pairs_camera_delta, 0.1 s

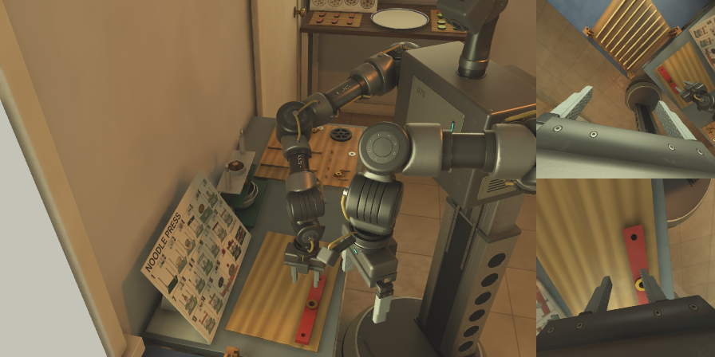R 107 288 1404, 4 78 62, 96 15 -25, 50. L 168 195 875, 4 79 61, -31 -57 76, 110. Base. Camera 1168, -4 -79 -61

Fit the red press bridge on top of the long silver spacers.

R: position x=+13 y=+31 z=-20 rotation rx=-0.6 ry=+0.1 rz=+0.5 | L: position x=+0 y=+0 z=+0 | base forward=+0 left=+0 turn_left=+0.0
